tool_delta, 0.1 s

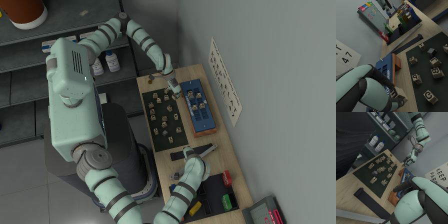R 36 1143 356, 0 100 0, -16 0 99, 60, tips 13 -11 103, 13 88 104, 5 36 63. L -15 1208 709, -1 100 0, -66 -1 75, 7, tips 13 -25 105, 14 -51 106, 6 -37 53. Base. Camera 1321, -4 89 45, 100 4 0

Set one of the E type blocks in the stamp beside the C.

R500500500500500500501t500500500i501501500m500500500 L483472500501499461493t501487496i502512496m500500500 B500500500
